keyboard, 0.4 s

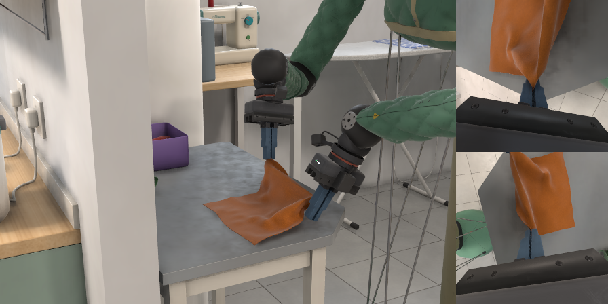R 88 458 1457, -3 92 -39, -88 -21 -43, 2. L 168 528 1265, -47 88 -3, 81 44 39, 3. Base. Camera 560, 0 30 96, 100 2 0

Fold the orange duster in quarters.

R> x1 L> d1 r2 s1 z23
